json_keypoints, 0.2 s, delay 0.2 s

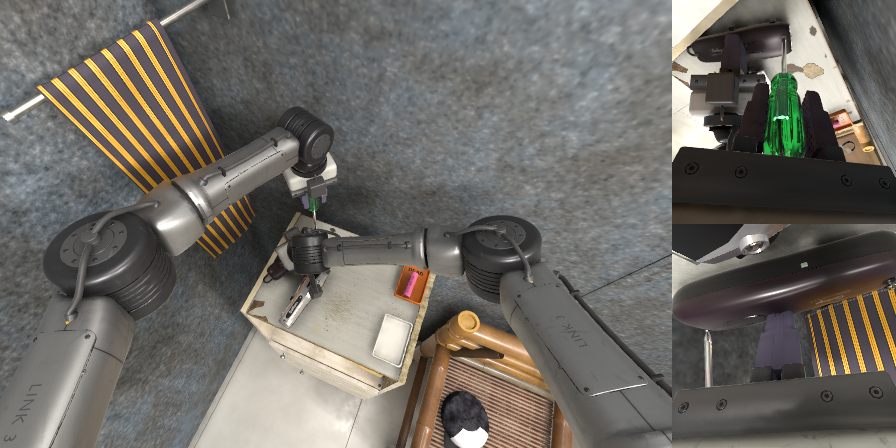R 588 31 53, 53 24 -82, -41 91 0, 0. L 626 -31 198, -1 0 -100, 23 -97 0, 28. Base. Head -10 60. Camera 226 -12 767, 49 -9 -87, -17 -98 0
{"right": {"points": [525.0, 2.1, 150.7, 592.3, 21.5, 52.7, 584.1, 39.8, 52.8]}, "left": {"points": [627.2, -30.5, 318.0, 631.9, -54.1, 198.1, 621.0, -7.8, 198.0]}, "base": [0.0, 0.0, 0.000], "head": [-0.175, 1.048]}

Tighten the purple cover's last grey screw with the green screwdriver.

{"right": {"points": [523.9, 1.4, 147.8, 590.9, 20.4, 49.6, 582.8, 38.7, 49.6]}, "left": {"points": [629.3, -16.9, 327.1, 633.8, -25.2, 207.0, 623.1, -8.2, 207.1]}}
